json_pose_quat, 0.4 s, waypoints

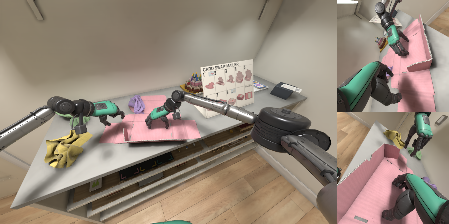R 564 -3 17, 2 0 -100, 11 99 0, 79, tips 15 0 124, 21 93 125, 4 95 125, -12 94 122, -27 95 107. L 562 203 88, 30 1 -95, -48 87 -14, 34, tips 15 -13 125, 15 -80 125, 6 -44 74, -10 -40 66, -21 -39 59. Base. Head -6 33. Camera 147 -10 488, 75 -8 -66, -10 -99 1
{"right": {"position": [0.564, -0.003, 0.017], "rotation": [0.012, 0.053, 0.999, 0.000], "gripper": 0.079, "thumb": [0.015, 0.000, 0.124], "index": [0.021, 0.093, 0.125], "middle": [0.004, 0.095, 0.125], "ring": [-0.012, 0.094, 0.122], "little": [-0.027, 0.095, 0.107]}, "left": {"position": [0.562, 0.203, 0.088], "rotation": [0.150, -0.254, 0.955, -0.033], "gripper": 0.034, "thumb": [0.015, -0.013, 0.125], "index": [0.015, -0.080, 0.125], "middle": [0.006, -0.044, 0.074], "ring": [-0.010, -0.040, 0.066], "little": [-0.021, -0.039, 0.059]}, "base": [0.000, 0.000, 0.000], "head": [-0.102, 0.579]}

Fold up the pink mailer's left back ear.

{"right": {"position": [0.562, -0.005, 0.002], "rotation": [0.003, 0.052, 0.998, -0.021], "gripper": 0.082, "thumb": [0.015, 0.001, 0.124], "middle": [0.003, 0.100, 0.128]}, "left": {"position": [0.656, 0.193, 0.061], "rotation": [0.046, -0.286, 0.953, -0.091], "thumb": [0.015, -0.012, 0.124], "index": [0.016, -0.081, 0.125], "middle": [0.006, -0.044, 0.075], "ring": [-0.010, -0.040, 0.067]}, "head": [-0.099, 0.579]}
